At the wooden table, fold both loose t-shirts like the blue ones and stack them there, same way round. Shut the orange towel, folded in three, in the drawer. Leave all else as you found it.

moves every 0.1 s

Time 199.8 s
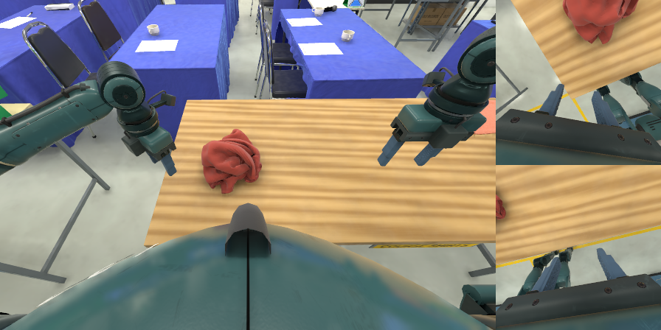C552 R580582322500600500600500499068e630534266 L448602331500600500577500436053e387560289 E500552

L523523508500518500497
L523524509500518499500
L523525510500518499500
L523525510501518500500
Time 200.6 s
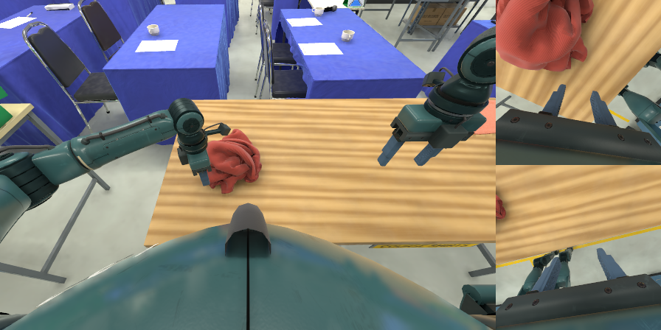C552 R580582322500600500600500499068e630534266 L468625339500600499531499405047e405569299 E500552

L522533514501518500497
L522535514500518500500
L520533514500516499500
L512520509501510499500
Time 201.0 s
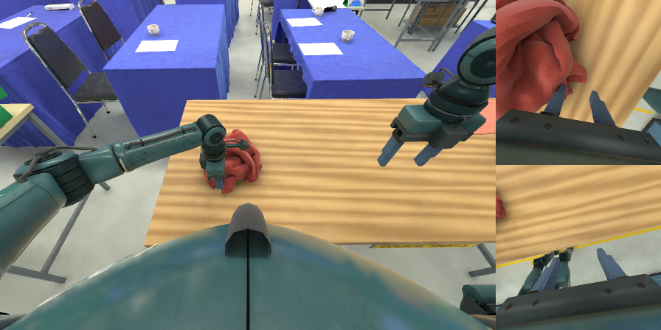C552 R580582322500600500600500499068e630534266 L478640345500600499505499400044e417573302 E500552

L504506503
L500500500
hold
hold
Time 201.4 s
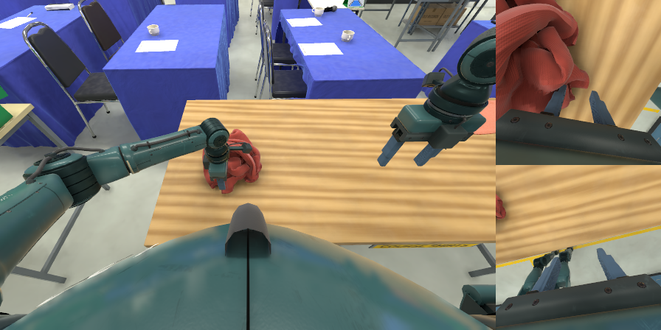C552 R580582322500600500600500499068e630534266 L479642346500600500501500400044e418574303 E500552

L502509500500500500497
L503518500500500500496
L504521500
L503519501
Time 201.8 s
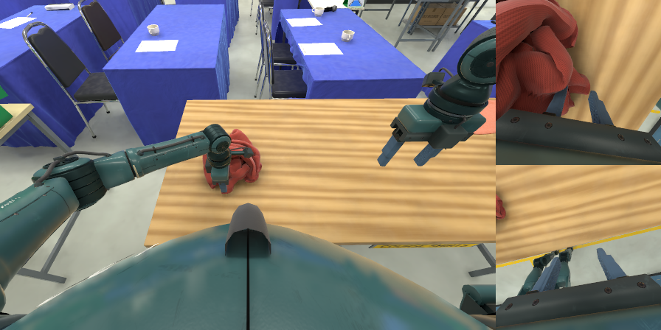C552 R580582322500600500600500499068e630534266 L480648346500600500501500400040e420576302 E500552

L502512500
hold
hold
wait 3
L500501500
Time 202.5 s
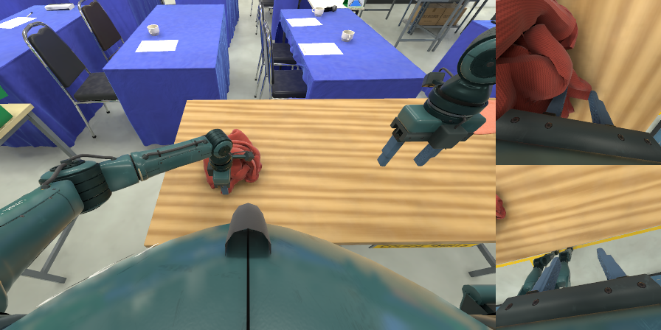C552 R580582322500600500600500499068e630534266 L480651346500600500501500400040e422577302 E500552

L500503500
L500503500
L500503500
L500503500
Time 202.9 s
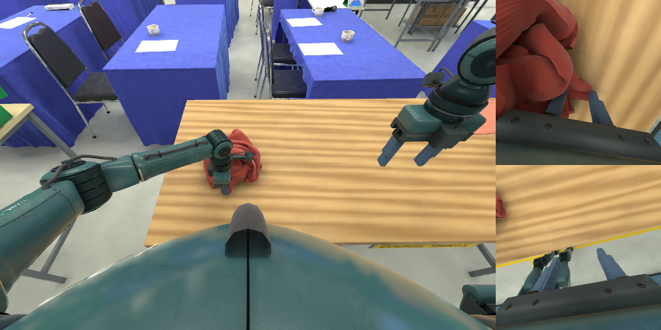C552 R580582322500600500600500499068e630534266 L480652346500600500501500400040e422578301 E500552

L500503500
hold
L500503500
hold
L500503500499500500493
hold
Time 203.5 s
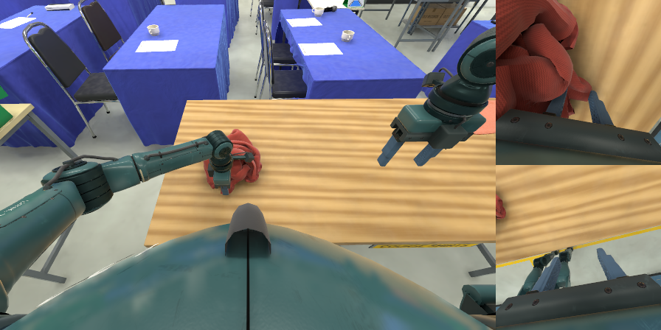C552 R580582322500600500600500499068e630534266 L480652346500600501501501400037e422578302 E500552

L500504500
hold
L499503499499500500493
hold
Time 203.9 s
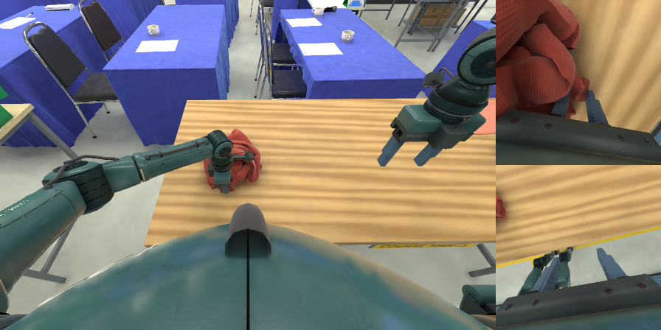C552 R580582322500600500600500499068e630534266 L480652346500600501501501400027e423578302 E500552

L500503500
L500504500
L500504499500500500493
L499503500
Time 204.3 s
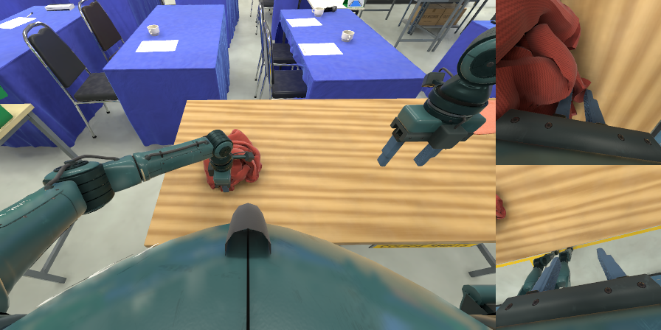C552 R580582322500600500600500499068e630534266 L480652347500600501501501400022e423578302 E500552

hold
L499504499
L500504499499500500493
L500504500
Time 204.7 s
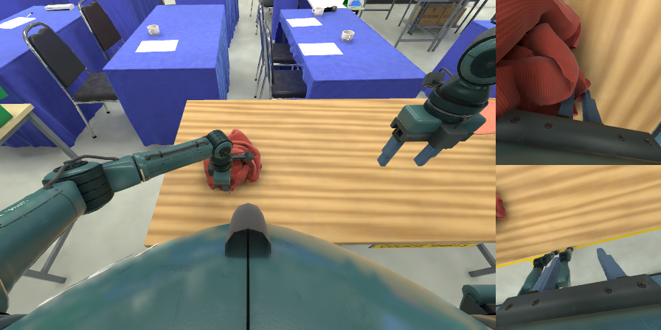C552 R580582322500600500600500499068e630534266 L480652347500600501501501400013e423578302 E500552

hold
hold
L500503499499500500496
L500503500
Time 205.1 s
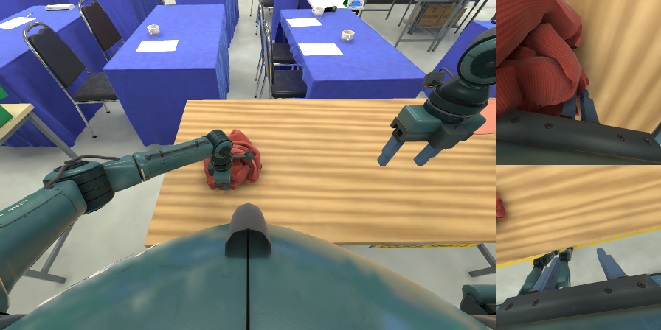C552 R580582322500600500600500499068e630534266 L480652347500600501501501400009e423578302 E500552

L500504500499500500497
hold
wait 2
L500503499
L500503499499500500490
